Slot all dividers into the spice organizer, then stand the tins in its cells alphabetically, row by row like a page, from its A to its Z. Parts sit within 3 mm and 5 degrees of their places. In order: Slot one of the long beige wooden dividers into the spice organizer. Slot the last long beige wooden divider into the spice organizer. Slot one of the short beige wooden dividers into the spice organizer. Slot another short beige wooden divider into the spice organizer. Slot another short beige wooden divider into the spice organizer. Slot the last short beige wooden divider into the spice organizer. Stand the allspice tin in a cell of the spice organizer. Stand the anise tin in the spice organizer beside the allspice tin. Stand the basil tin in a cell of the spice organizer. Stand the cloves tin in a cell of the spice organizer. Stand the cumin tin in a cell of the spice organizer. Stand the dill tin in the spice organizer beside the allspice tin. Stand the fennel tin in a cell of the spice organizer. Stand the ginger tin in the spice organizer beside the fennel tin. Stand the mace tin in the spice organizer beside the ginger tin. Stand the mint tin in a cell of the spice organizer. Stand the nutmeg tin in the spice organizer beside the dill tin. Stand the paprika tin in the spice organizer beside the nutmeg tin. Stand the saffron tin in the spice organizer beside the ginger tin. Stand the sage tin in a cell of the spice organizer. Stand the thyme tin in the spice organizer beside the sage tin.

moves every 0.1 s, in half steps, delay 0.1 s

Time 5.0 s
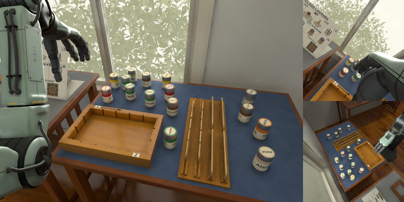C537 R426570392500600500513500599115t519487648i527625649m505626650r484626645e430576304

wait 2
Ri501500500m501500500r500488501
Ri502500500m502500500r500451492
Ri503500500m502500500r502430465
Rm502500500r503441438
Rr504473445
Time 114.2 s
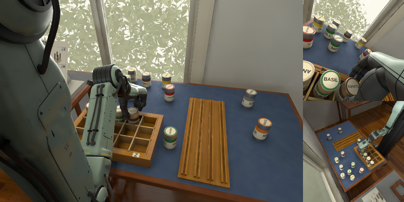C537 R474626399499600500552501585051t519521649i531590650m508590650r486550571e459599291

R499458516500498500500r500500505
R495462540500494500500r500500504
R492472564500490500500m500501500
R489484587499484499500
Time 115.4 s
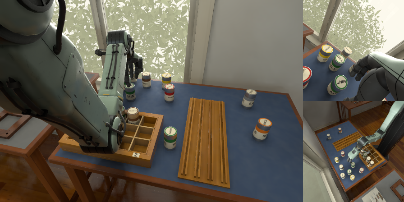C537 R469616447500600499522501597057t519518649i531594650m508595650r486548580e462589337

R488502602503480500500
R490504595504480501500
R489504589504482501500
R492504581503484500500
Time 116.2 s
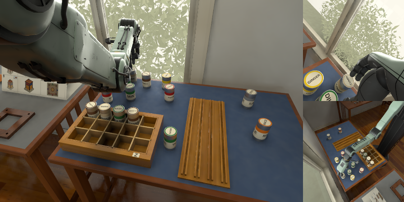C537 R465617486500600499496501600057t519518649i531594650m508595650r486548580e465564370

R497516535
R499520516503500500500
R499520501
hold
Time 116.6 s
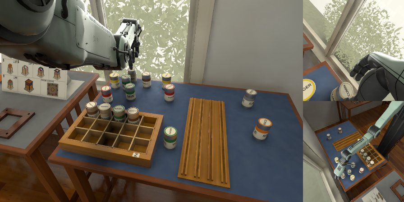C537 R464620493500600499493501600057t519518649i531594650m508595650r486548580e465553379

hold
hold
R500502500
R500512500
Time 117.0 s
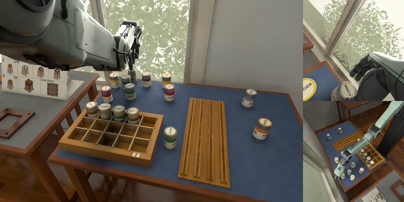C537 R464621493500600500493500600057t519518649i531594650m508595650r486548580e465554378

R500522500t500502500i500498500m500498500
R500528500t500505500i500495500m500495500
R500532500t500505500
R500526500t500505500i500495500m500495500
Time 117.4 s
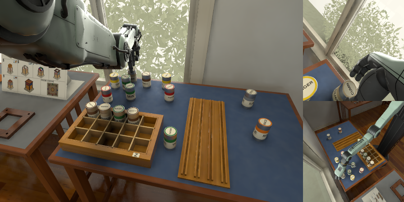C537 R464625493500600500493500600054t519520649i531592650m508593650r486548580e465552379

R500516500t500504500i500495500m500495500
Rt500504500i500495500m500495500
Rt500499500i500495500m500495500
Rt500502500i499500500m500499500
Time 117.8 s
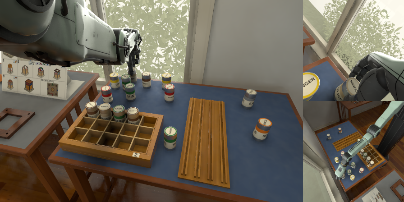C537 R464629493500600500493500600044t520523649i531586650m508587650r486548580e465550381

Rt500507499i499499500m500499499r500501498
Rt501512498i499498499m500498499r500500496
R500488500i500496499m500496499
R500472500t501511498i500494499m500494499r500500496
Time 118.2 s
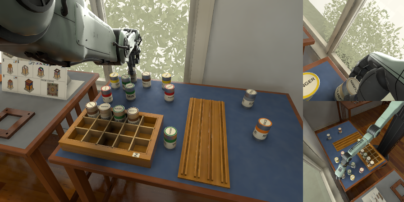C537 R464629493500600500493500600042t520525649i531586650m508587650r486548577e465550381

R500450500r500500497
R501432499m500494498r500500497
R503420491r500501497
R505420480
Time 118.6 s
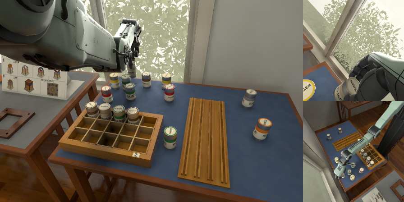C537 R464619493500600500493500600042t520525649i531586650m508586650r486548573e465554378

R509434464r500501497
R513446452
R517456442r500501497
R520466430
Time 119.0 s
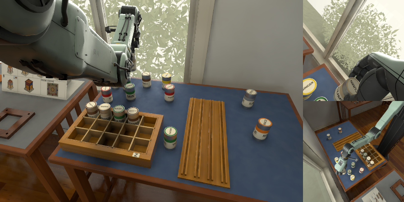C537 R466603485500600501493499600042t520525649i531585650m508586650r486550570e466563372

R521476420
R523482409r500502499
R527488402
R527492399
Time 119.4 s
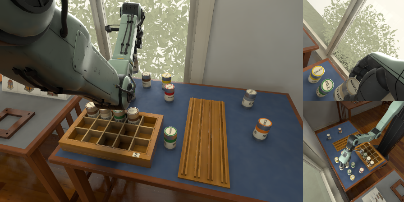C537 R470598469500600501493499600042t520525649i531585650m508586650r486551568e468574360

R527492396
R529492397
R529494397
R527492396
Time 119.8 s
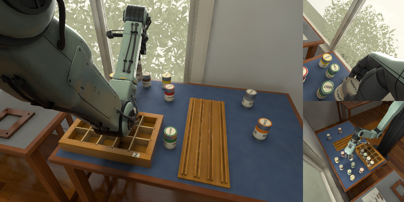C537 R477596444500600501493499600042t520525649i531585650m508586650r486552567e469585345

R527492396
R529496397
R527500399
R527510399
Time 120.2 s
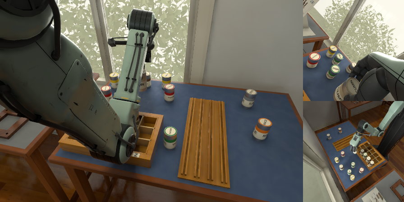C537 R483594421500600501493499600042t520525649i531585650m508586650r486552567e470592330

R527520402
R522536413
R518548429
R513560452
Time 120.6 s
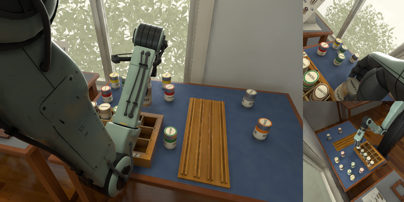C537 R488600401500600501493499600042t520525649i531585650m508586650r486552567e468597313

R509566473
R504556487
R501538496
R500520500
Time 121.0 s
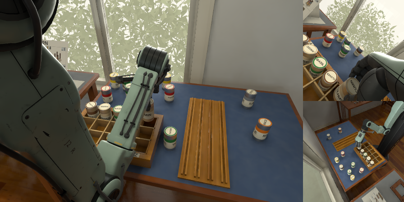C537 R490612395500600500493500600042t520525649i531585650m508586650r486552567e463599300

hold
hold
hold
R499512499
R499526499503500500500
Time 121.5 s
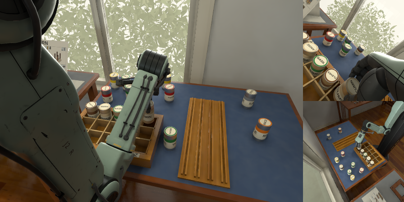C537 R490614395500600500493500600042t520525649i531585650m508586650r486552567e462599299

R500538497
R501544499
R500540500
R500532500t500508499i499496499m500496499
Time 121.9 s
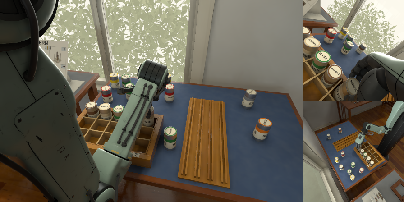C537 R490622395500600501493499600042t520525649i531585650m508586650r486552567e460599295

R500518500t500503500i500499500m500499500
R500508500t500499500i500501500m500501500
hold
Rt500499500i500501500m500501500
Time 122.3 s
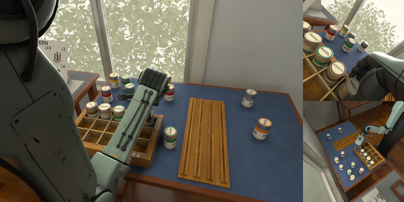C537 R490626395500600501493499600043t519524649i531586650m508587650r486552567e459599293

Rt500499500i500501500m500501500
Rt500497500i500503500m500503500
Ri500503500m500503500
Ri500503500m500503500r500499502
R500498500t501500500r500497507
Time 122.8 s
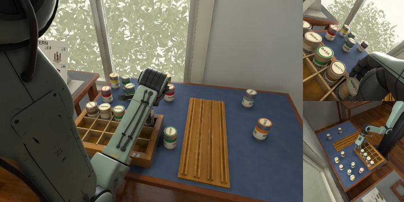C537 R490627395500600501493499600050t519521649i531590650m508590650r486552567e459599293

R500488500t500501500r500497508
R500476500t500499500i499502500m500501500r500498508
R497464506t500497500i499504500m500503500r500499506
R495456514m500503500
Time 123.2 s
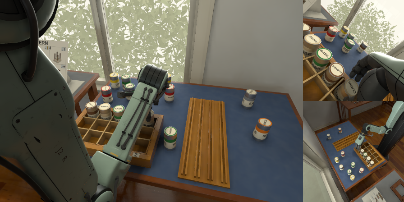C537 R490623395500600501493499600052t520521649i531592650m508592650r486549577e460599294

R485460539i500502500
R475472561
R467482581499498501500
R463488594
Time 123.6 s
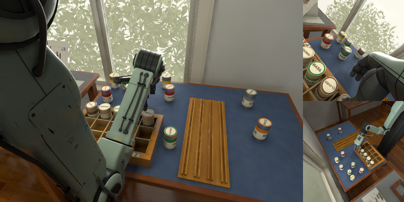C537 R485616405500600501493499600057t520518649i531594650m508594650r486548579e463599302

R461496599500498500500
R458500599
R460502597503498500500
R461504599503498500500
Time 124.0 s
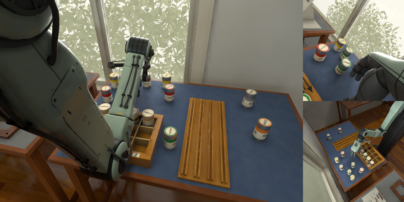C537 R478615424500600499492501600057t520518649i531594650m508594650r486548579e466596320

R460504600
R460506600503498500500
R460506597
R461506596501498501500
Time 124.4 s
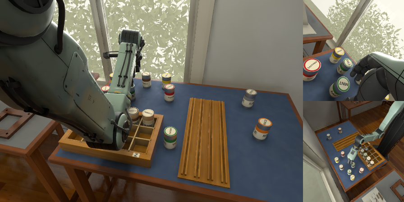C537 R469616446500600500490500600057t520518649i531594650m508595650r486548579e466589337

R461508593
R465508586
R473510569
R483510550
